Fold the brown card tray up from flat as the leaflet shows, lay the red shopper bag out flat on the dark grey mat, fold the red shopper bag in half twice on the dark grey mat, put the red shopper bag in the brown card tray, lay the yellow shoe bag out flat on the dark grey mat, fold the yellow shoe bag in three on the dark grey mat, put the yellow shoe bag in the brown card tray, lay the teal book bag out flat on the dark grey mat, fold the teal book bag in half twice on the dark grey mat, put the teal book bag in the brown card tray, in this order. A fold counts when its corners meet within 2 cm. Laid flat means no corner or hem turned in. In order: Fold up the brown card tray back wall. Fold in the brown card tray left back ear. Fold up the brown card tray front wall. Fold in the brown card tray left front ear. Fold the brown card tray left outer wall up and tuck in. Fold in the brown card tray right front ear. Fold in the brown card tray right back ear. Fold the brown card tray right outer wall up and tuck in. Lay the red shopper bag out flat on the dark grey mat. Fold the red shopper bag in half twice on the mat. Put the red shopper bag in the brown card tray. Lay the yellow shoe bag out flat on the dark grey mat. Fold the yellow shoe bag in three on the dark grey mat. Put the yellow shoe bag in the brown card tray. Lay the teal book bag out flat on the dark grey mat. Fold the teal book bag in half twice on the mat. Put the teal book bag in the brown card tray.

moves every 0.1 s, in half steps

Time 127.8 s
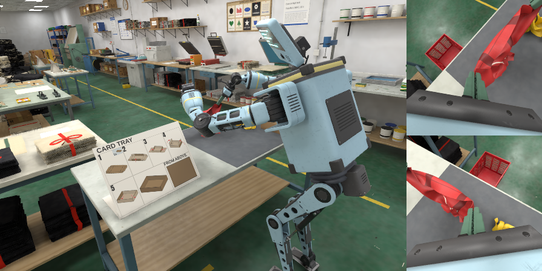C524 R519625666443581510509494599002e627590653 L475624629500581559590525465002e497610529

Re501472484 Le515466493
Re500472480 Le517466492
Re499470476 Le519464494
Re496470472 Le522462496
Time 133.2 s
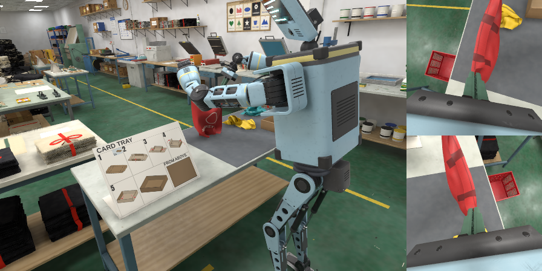C524 R525593658448585491442472577002e625560635 L481592621517585550564529429002e496574526

R489418525507482523500 L477418515522512499500
R484418532504488528500 L472420522526510499500
R484430532501494524500 L472430522524508499500
R490460519501498514500 L484458511514504499500
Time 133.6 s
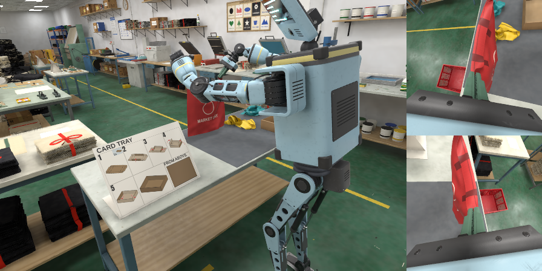C524 R522576664434575488441459570002e623555634 L476575625523575562558541430002e496565528

L495488503
R500500500 L498500500502498500500
hold
hold
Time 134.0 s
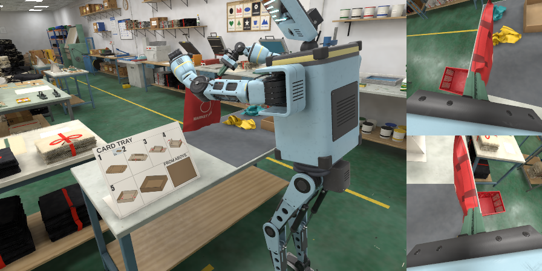C524 R521575664433573488442458569002e623555634 L475573625523573564559542431002e496565528

hold
hold
hold
L500500498
